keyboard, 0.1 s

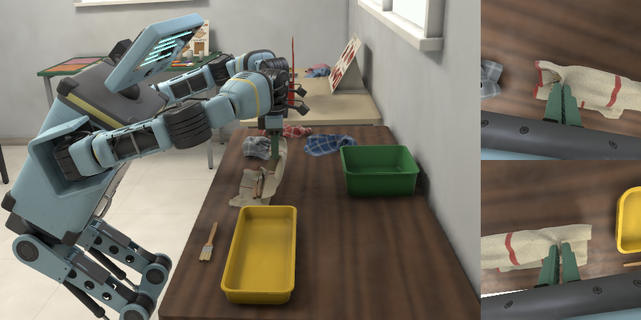R 70 503 1365, 0 100 1, -6 1 -100, 6. L 84 503 1533, 0 100 1, -10 1 -100, 2. Base. Camera 645, -2 35 93, 100 6 0

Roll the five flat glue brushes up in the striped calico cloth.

R> d11 f4 s1 x1 L> d11 f4 s1
